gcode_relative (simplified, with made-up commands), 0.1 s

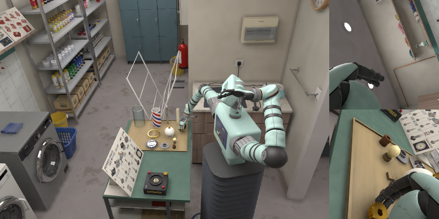R 165 -600 889, 0 0 -100, 82 58 0, 24, tips 13 20 104, 20 56 105, 6 57 105. L 153 254 1712, 81 55 -21, -58 69 -44, 81, tips 13 10 103, 18 -89 104, 3 -90 105. Base. Camera 545 1124 2340, -11 -81 -57, -98 17 -6

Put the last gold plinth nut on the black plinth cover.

T1 G91 G1 X0.1 Y-0.1 Z18.6 A0.0 B0.0 C0.0 S8.2
T1 M100 (thumb) 0.0 1.0 -0.5
